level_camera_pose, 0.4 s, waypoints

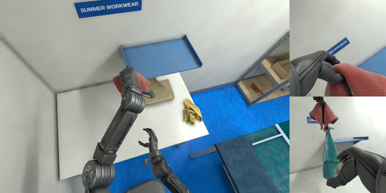R 36 863 200, -64 57 51, 37 -35 86, 62, tips 13 2 104, 17 76 105, 4 77 105, -10 77 102, -23 77 91. L -30 573 415, -3 80 60, 23 59 -77, 17, tips 13 -24 105, 20 -53 106, 6 -54 105, -8 -34 54, -18 -33 49. Base. Camera 1214, 5 88 47, 100 -6 0
R509716300436557551537465586062t500500500i500500500m500500500r500500500l500500500 L493643354497580560523559423017t500500500i500500500m500500500r500500500l500500500 B500500500

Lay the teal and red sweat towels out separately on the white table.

R502714319449546573574480565074t500494500i500507500m500506500r500506500l500507497 L493643354497580560523559423002t500496499i500501499m500501500l500500499
